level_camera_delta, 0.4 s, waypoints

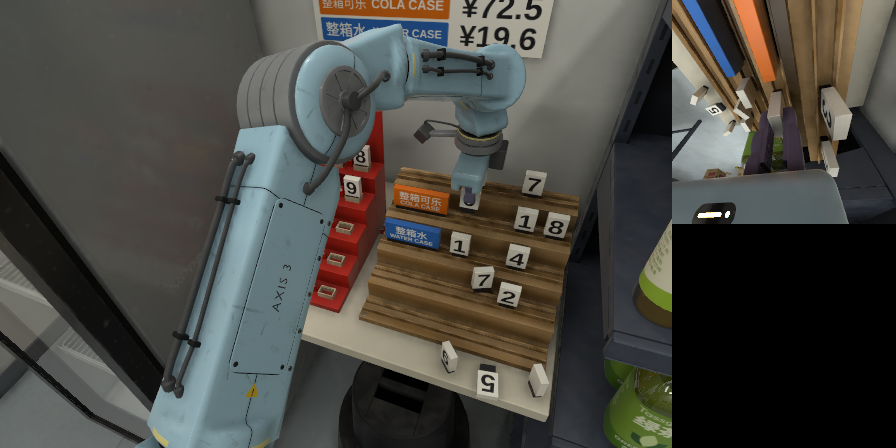R 175 488 573, 1 100 0, 40 0 91, 11. Base. Camera 678, -7 69 72, 99 11 0

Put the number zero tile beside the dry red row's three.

R471461502500500500496
